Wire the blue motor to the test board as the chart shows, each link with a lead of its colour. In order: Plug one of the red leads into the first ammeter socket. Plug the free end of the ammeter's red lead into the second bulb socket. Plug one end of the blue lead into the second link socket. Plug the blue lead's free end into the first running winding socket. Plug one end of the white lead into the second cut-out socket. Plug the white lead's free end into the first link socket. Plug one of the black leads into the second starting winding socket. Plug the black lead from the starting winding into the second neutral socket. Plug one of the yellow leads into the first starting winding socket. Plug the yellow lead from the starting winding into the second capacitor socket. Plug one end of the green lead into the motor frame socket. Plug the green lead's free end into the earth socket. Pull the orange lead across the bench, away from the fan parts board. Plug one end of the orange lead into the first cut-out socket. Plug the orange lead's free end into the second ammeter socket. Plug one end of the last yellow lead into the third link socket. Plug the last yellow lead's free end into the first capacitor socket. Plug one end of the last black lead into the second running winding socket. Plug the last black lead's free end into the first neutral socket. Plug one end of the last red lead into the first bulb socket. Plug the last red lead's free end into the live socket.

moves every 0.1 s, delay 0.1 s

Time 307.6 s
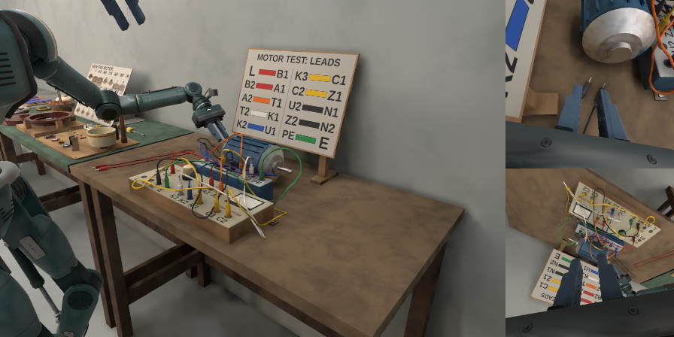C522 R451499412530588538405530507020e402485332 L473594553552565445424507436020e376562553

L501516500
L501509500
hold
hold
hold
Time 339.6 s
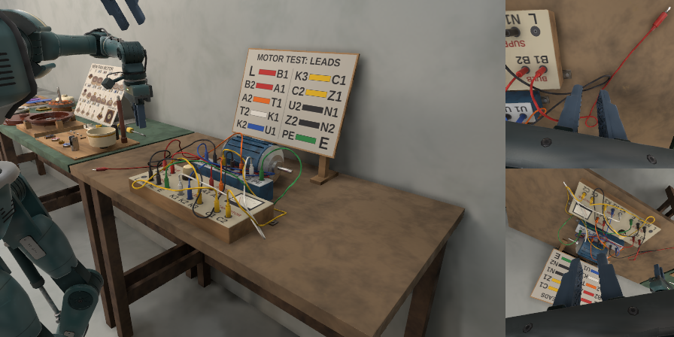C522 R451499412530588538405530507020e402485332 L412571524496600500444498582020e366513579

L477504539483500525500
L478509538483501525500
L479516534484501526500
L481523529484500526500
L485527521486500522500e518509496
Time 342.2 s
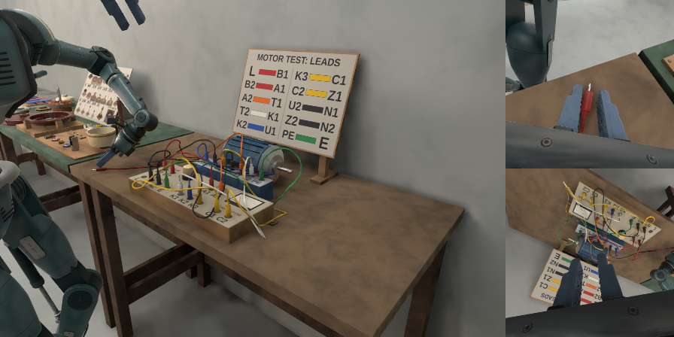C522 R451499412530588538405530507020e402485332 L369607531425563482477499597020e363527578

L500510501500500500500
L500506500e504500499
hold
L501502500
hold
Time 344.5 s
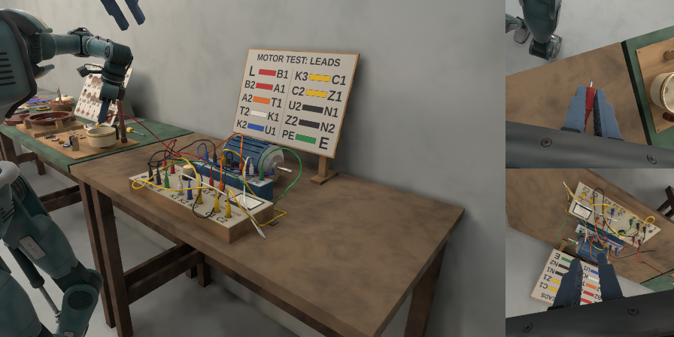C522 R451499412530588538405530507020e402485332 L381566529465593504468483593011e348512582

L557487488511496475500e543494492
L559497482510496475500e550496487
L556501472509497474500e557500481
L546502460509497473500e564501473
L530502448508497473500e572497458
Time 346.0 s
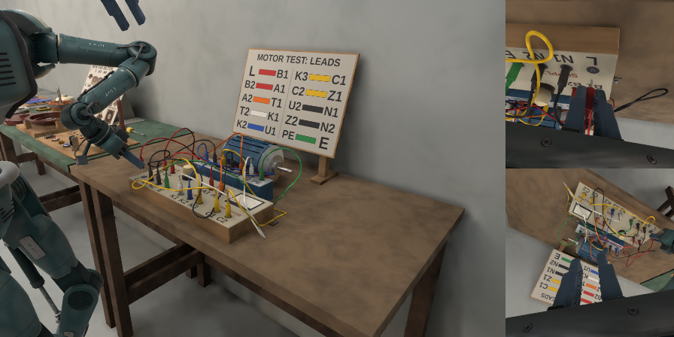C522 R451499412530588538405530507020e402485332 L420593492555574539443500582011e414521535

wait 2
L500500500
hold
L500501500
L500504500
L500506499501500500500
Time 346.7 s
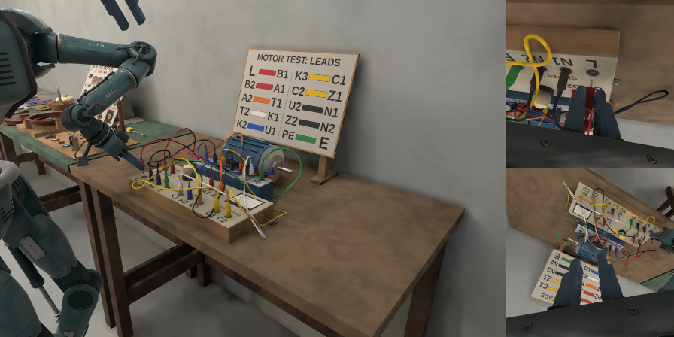C522 R451499412530588538405530507020e402485332 L420593492555574538443500582011e414522535

L500505499
L500504500
L500505500
L500506500
L500508500
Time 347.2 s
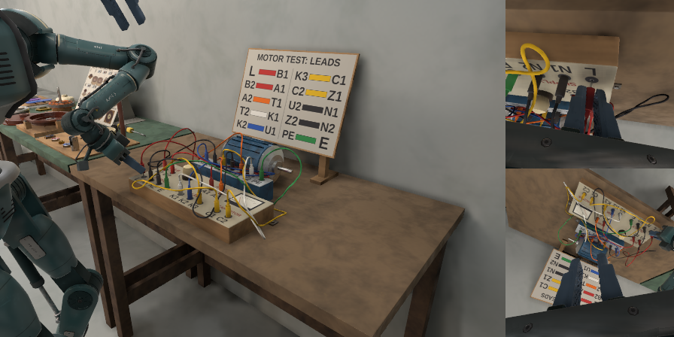C522 R451499412530588538405530507020e402485332 L420596492555574539443499582011e414524534

L500509500
L500510500
L500512500
L500514500
L499512500
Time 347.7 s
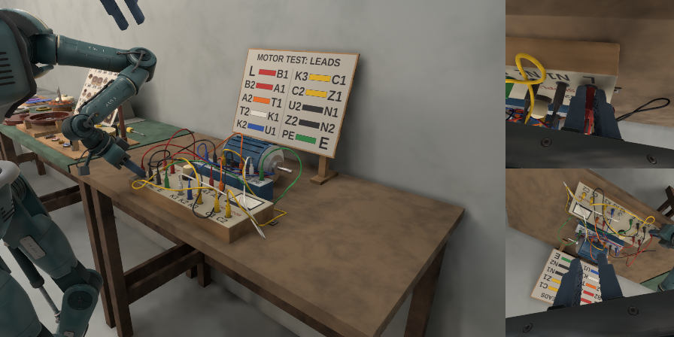C522 R451499412530588538405530507020e402485332 L420599492556572540443499582011e414527533

L499513499
L499512499
L499507499
L499503500e500495503
L499501499
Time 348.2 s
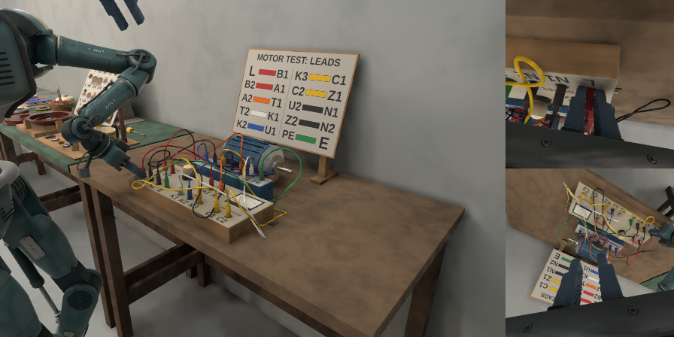C522 R451499412530588538405530507020e402485332 L420599492557572541442499582011e414527532

L499500499
hold
hold
L499500499499501501510
L499500499499501501509
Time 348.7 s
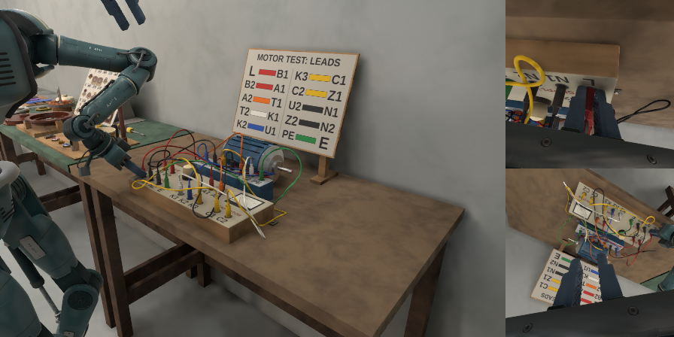C522 R451499412530588538405530507020e402485332 L420599492555573540443499582011e414526533

hold
hold
L499498500
L495491497
L491481495
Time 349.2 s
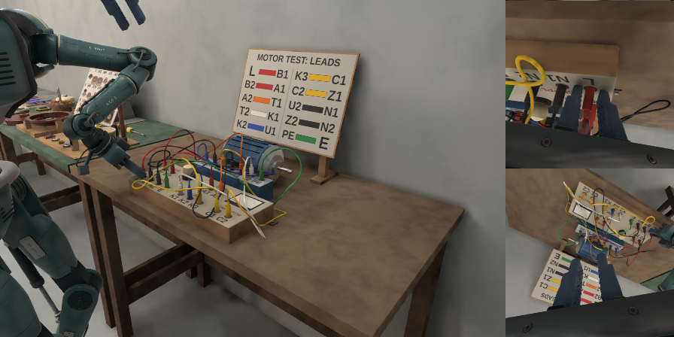C522 R451499412530588538405530507020e402485332 L420599492555574538443499582020e414525533

L492463498e502482500
L498449506501500501500e499469513
L508444518500501504500e488455535
L515445529499503508500e471448556
L514450539498506512500e450450569
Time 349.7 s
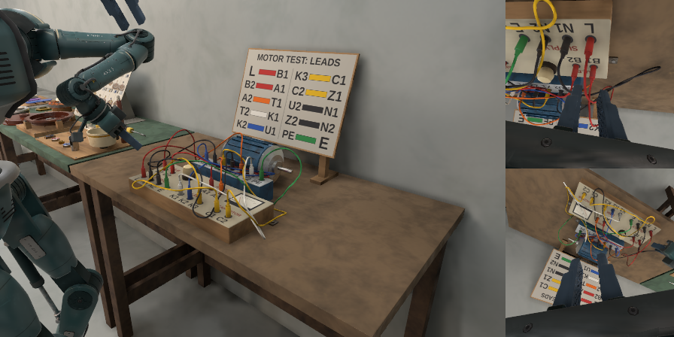C522 R451499412530588538405530507020e402485332 L421572497551578537445496584020e409506547

L508454546497508515500
L502455551495509516500
L497458553495509516500
L496460555495510516500
L495462555495510516500
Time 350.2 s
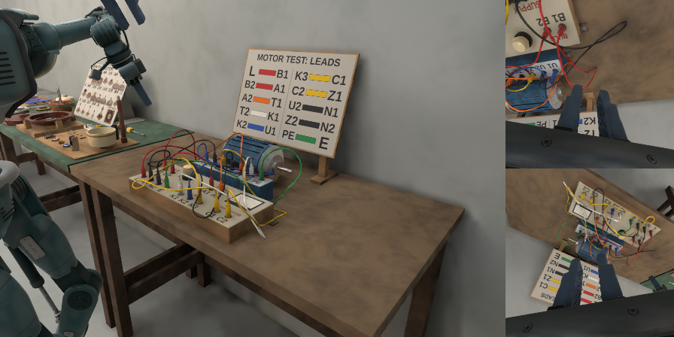C522 R451499412530588538405530507020e402485332 L421551522533592523460491591020e375496574

L494464555495510516500
L493467552494510516500
L493472545494511515500
L494478536494510514500
L496486524495508512500
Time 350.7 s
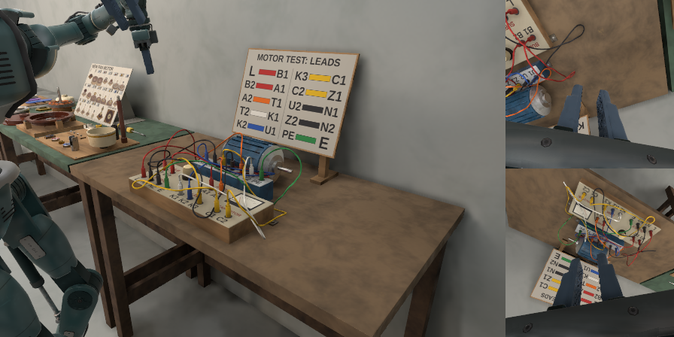C522 R451499412530588538405530507020e402485332 L417533548508599505481496598020e351501581

L498492515497506508500
L499497507499503504500
hold
hold
hold
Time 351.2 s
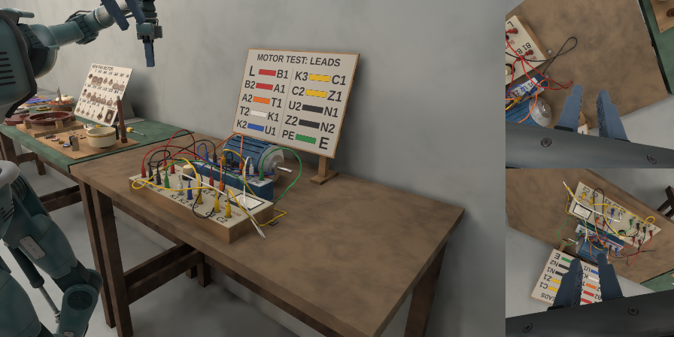C522 R451499412530588538405530507020e402485332 L416529553499600500488500599020e352501581

hold
hold
hold
hold
hold
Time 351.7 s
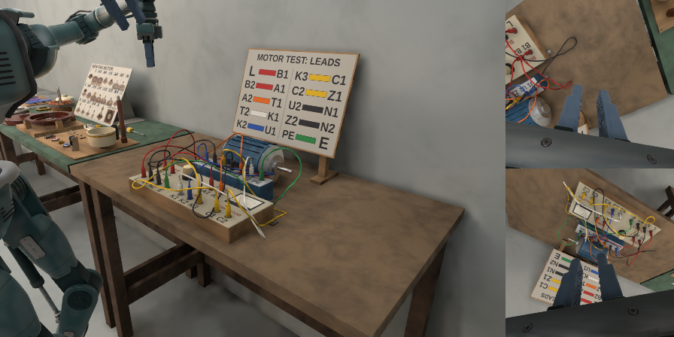C522 R451499412530588538405530507020e402485332 L416529553499600500488500599020e352501581

done
